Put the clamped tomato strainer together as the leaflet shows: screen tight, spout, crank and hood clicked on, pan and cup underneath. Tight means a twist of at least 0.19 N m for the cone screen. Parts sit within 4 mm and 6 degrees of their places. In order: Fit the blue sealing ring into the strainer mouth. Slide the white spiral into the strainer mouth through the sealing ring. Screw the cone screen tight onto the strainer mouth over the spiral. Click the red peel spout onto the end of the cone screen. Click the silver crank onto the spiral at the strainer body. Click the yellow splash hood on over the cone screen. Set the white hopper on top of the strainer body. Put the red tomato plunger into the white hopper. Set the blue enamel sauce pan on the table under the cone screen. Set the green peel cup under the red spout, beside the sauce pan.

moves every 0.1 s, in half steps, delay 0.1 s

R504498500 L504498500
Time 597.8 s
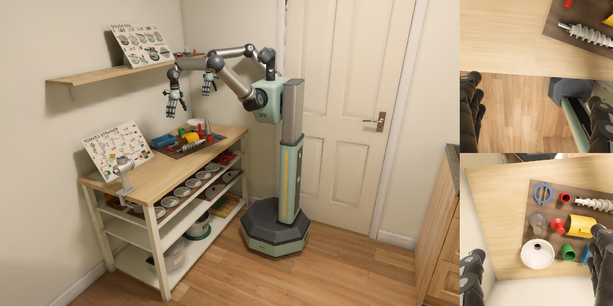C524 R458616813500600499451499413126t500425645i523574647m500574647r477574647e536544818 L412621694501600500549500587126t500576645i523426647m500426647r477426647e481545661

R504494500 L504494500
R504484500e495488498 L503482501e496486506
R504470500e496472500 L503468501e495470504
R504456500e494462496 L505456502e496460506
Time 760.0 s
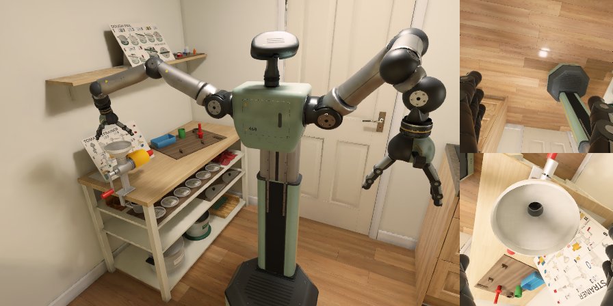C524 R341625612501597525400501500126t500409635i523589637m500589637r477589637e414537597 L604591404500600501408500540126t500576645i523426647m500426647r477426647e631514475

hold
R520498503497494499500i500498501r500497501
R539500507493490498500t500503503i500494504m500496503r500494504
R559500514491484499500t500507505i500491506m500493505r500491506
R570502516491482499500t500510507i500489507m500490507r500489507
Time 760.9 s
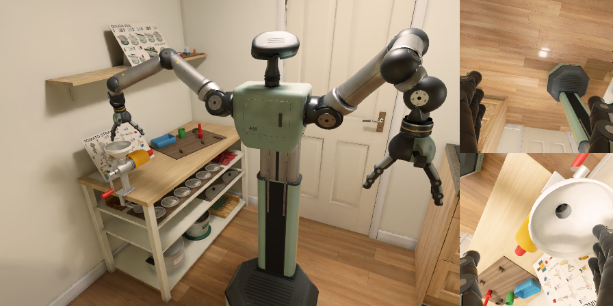C524 R357625615498599517401501483126t500423644i523571646m500575646r477571647e428530614 L604591404500600501408500540126t500576645i523426647m500426647r477426647e631514474

Ri500491500m500490500r500491500
Rt500503500i500491500m500491500r500491500
Rt500505500i500490500m500490500r500490500
Rt500508500i500489500m500489500r500489500
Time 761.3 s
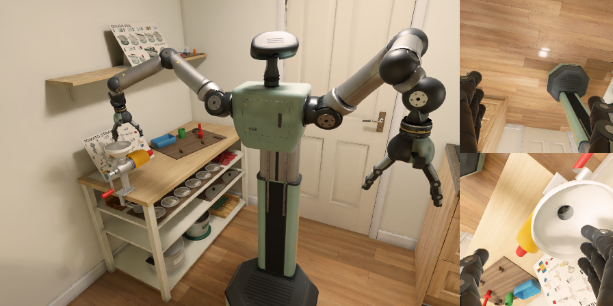C524 R357626615499599517401502483113t500430645i523559647m500561647r477559647e428530614 L604591404500600501408500540126t500576645i523426647m500426647r477426647e631514475

R503496503t500510500i500489500m500489500r500489500
Rt500511500i500489500m500489500r500489500
Rt500510499i500488500m500489500r500488500
Rt500510499i500488500m500489500r500488500
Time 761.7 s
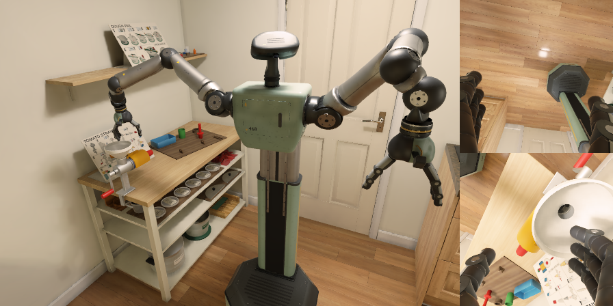C524 R357626615499599517401502483088t500441646i523546647m500547647r477545647e428530614 L604591404500600501408500540126t500576645i523426647m500426647r477426647e631514475

Rt500510500i500488500m500488500r500488500
Rt500511500i500495500m500489500r500495500
Rt500511500i500495500m500495500r500495500
Rt500511500i500496500m500496500
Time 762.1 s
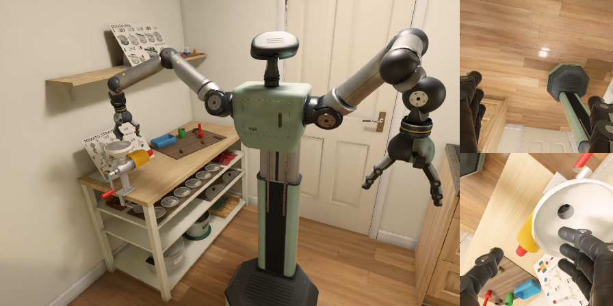C524 R357626615499599517401502483064t500453645i523535647m500534647r477534647e428530614 L604591404500600501408500540126t500576645i523426647m500426647r477426647e631514475

Rt500510500r500497500 B496498496
Ri500499500m500499500r500499500 B487494486
Rt500503500i500497500m500496500r500497500 B477490475
Ri500499500m500499500r500499500 B467485465
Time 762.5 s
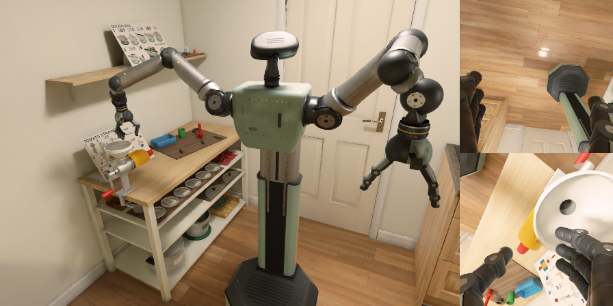C524 R358625623499598518401502486052t500463645i523531647m500532647r477532647e430529625 L599592404500600501410499543126t500576645i523426647m500426647r477426647e627514477

Rt500503500 B458482456
Rt500504499i500499499m500499499r500499499 B451479448
Rt500510498i500496499m500495499r500495499 B446477443
Rt500502500i500501500m500501500r500501500 B441476438
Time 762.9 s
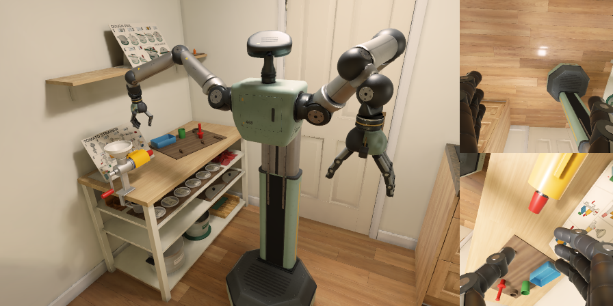C524 R370626673502599517400502500047t500465645i523530646m500530646r477530646e442529666 L577591422500600500417500555126t500576645i523426647m500426647r477426647e614514489

Rt500501501 B441476437
B442476438
Rm500501500 B443477440
B447478444
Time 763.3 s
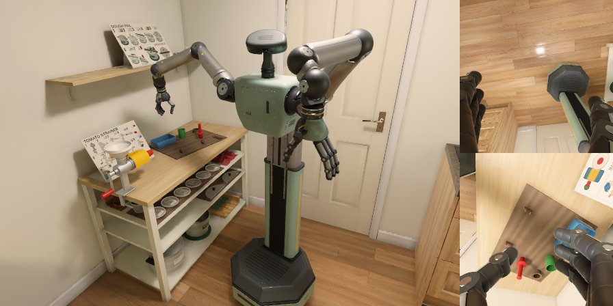C524 R395626733505599516402502520045t500468645i523530646m500531646r477531647e465529711 L551591448500600501429500570126t500576645i523426647m500426647r477426647e600514506

R505496496500500500500 B453480449
B461483458
B470487468
B480491478
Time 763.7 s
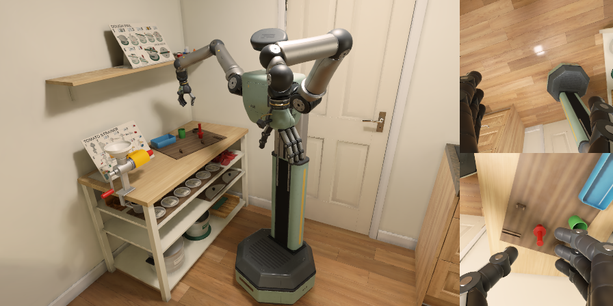C524 R423626775507599515406502533045t500468645i523531646m500531646r477531647e486529740 L535591470500600500439500580126t500576645i523426647m500426647r477426647e592514519

B491496489
hold
hold
hold
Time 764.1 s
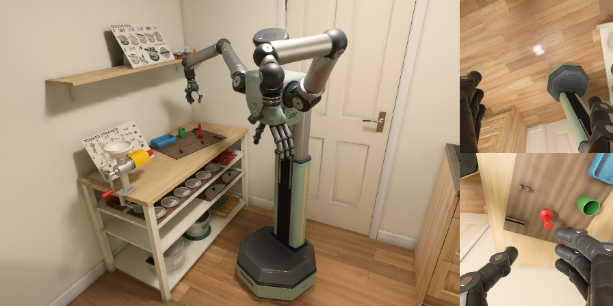C524 R429625782508599515407502536045t500468645i523531646m500531646r477531647e489529744 L532591473500600500442500581126t500576645i523426647m500426647r477426647e591514520

hold
hold
hold
hold
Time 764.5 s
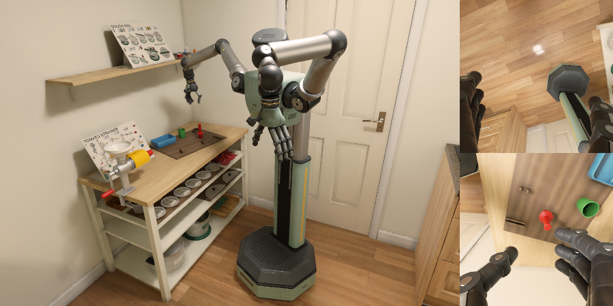C524 R428626782508599515407502536045t500468645i523531646m500531646r477531647e489530744 L532591474500600500442500581126t500576645i523426647m500426647r477426647e591514520

hold
hold
R503514507498496501500
R504536522496490501500
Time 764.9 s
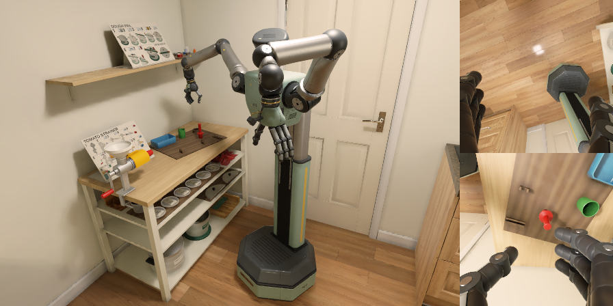C524 R428626781508599515407502536045t500468645i523531646m500531646r477531647e488530745 L532591473500600501442500581126t500576645i523426647m500426647r477426647e591514520

R505562536493482503500
R505582547489476504500
R503594552489474504500
R502598555489472504500
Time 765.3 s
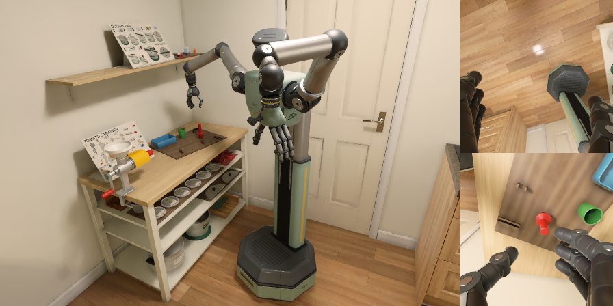C524 R428641790504600509402502522045t500468645i523531646m500531646r477531647e486541750 L532591474500600501442500581126t500576645i523426647m500426647r477426647e591514520

R502594551489472504500
R503584546491474504500
R505560535495482504500
R504536522497488503500
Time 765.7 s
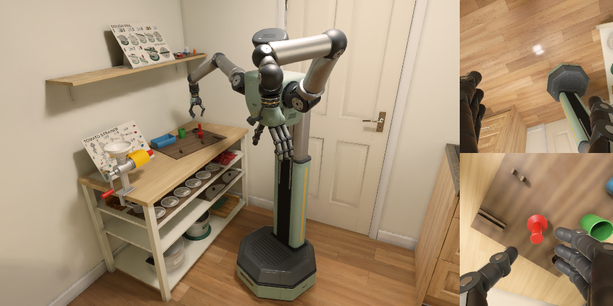C524 R428662801501600501400501502045t500468645i523531646m500531646r477531647e479556752 L532591474500600501442500581126t500576645i523426647m500426647r477426647e591514520

R504514509
hold
hold
hold
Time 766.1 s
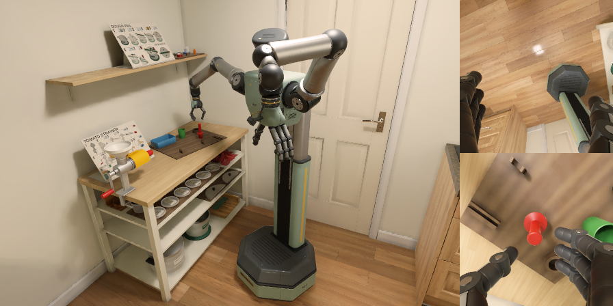C524 R428665803500600500400500498045t500468645i523531646m500531646r477531647e479558752 L532591473500600501442500581126t500576645i523426647m500426647r477426647e591514520

hold
hold
R503498501
R503500501
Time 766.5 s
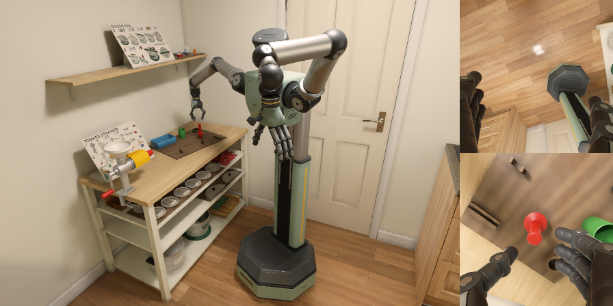C524 R428665803500600500400500498045t500468645i523531646m500531646r477531647e479558752 L532591474500600501442500581126t500576645i523426647m500426647r477426647e591514520

hold
hold
hold
R502514499
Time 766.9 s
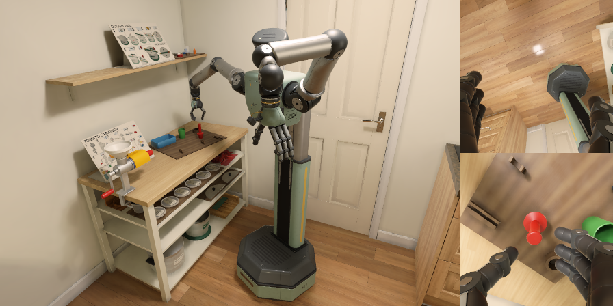C524 R428666803500600500400500498045t500468645i523531646m500531646r477531647e478558752 L532591473500600501442500581126t500576645i523426647m500426647r477426647e591514520

R504532500
R504552500
R505562502500500500500
R504554500
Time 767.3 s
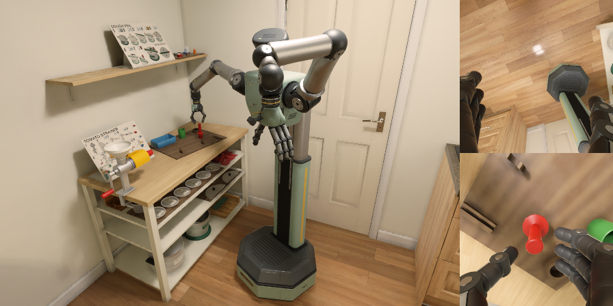C524 R428677803500600500400500498045t500468645i523531646m500531646r477531647e476565753 L532591473500600501442500581126t500576645i523426647m500426647r477426647e591514520

R503534501
R504516499
hold
hold
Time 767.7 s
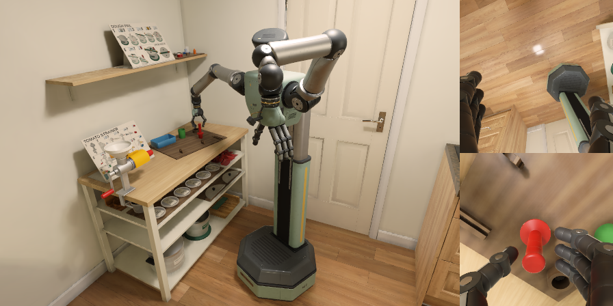C524 R428682803500600500400500498045t500468645i523531646m500531646r477531647e475569752 L532591473500600501442500581126t500576645i523426647m500426647r477426647e591514520

hold
R503498503t500503499i500499500m500499500r500498500
R504498505t500506499i500495500m500495500r500495500
Rt500506500
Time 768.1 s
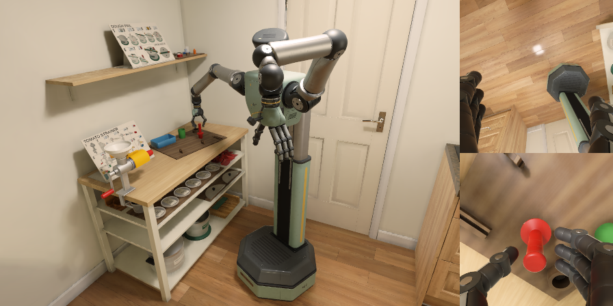C524 R429682804500600500400500499042t500470645i523529646m500530646r477529647e475569752 L532591473500600501442500581126t500576645i523426647m500426647r477426647e591514520

Rt500505500i500495500m500495500r500495500
R504498499t500505500i500495500m500495500r500495500
Rt500505500i500496500m500495500r500495500
Rt500505500i500496500m500495500r500495500
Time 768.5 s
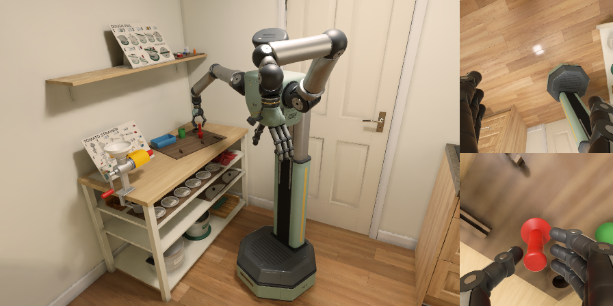C524 R429682804500600500400500499030t500476645i523523646m500523646r477523646e475569752 L532591473500600501442500581126t500576645i523426647m500426647r477426647e591514520

Rt500505500i500496500m500495500r500495500
Rt500505500i500496500m500495500r500495500
Rt500505500i500496500m500495500r500495500
Rt500505500i500496500m500495500r500495500
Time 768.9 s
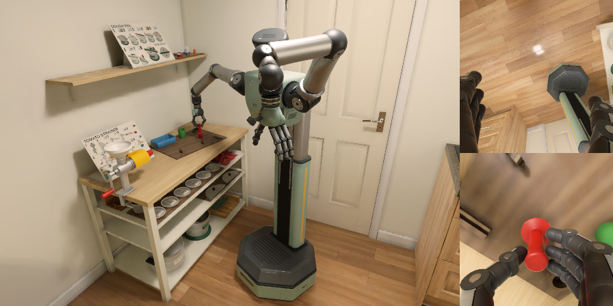C524 R429682804500600500400500499020t500481645i523519646m500518647r477517647e475569752 L532591473500600501442500581126t500576645i523426647m500426647r477426647e591514520

Rt500499500i500496500m500501500r500495500
Rt500499500i500496500m500501500r500495500
Ri500496500r500495500
Ri500496500r500495500
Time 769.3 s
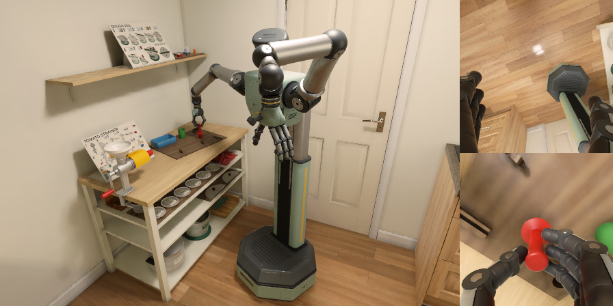C524 R429682804500600500400500499021t500480645i523514646m500519647r477512647e475569752 L532591473500600501442500581126t500576645i523426647m500426647r477426647e591514520

Ri500496500r500495500
Ri500495500r500495500
Ri500495500r500495500
Ri500495500
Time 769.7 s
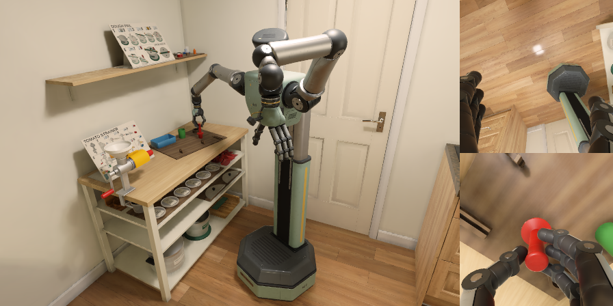C524 R429682804500600500400500499021t500480645i523509647m500519647r477506647e475569752 L532591473500600501442500581126t500576645i523426647m500426647r477426647e591514520

Ri500495500
Rt500505498i500499499m500497499r500498499
Rt500511496i500497498m500493498r500495498
Rt500516494i500495497m500490497r500493497
